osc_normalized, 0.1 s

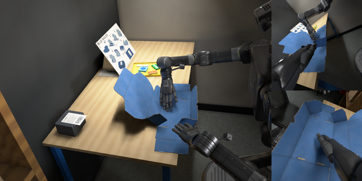R 467 -112 834, -30 -32 -90, 9 93 -36, 29, tips 55 104 74, 26 143 97, 4 153 102, -18 145 98, -40 123 85. L 345 272 865, 10 -19 -98, -46 86 -21, 28, tips 55 -104 74, 27 -143 97, 5 -151 105, -18 -145 97, -40 -123 85. Base. Camera 328 971 1649, 27 -78 -57, -96 -27 -9

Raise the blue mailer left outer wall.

[0.000, 0.000, 0.000, 0.000, 0.000, 0.000, 0.70, 0.000, 0.000, 0.000, 0.000, 0.000, 0.000, 0.000, 0.000, 0.000, 0.000, 0.000, 0.000, 0.000, 0.000, 0.000, -0.091, 0.012, -0.044, -0.014, -0.005, 0.023, 0.38, 0.000, 0.000, 0.000, 0.000, 0.000, 0.000, 0.000, 0.000, 0.000, 0.000, 0.000, 0.000, 0.000, 0.000, 0.000, 0.000, 0.000, 0.000]
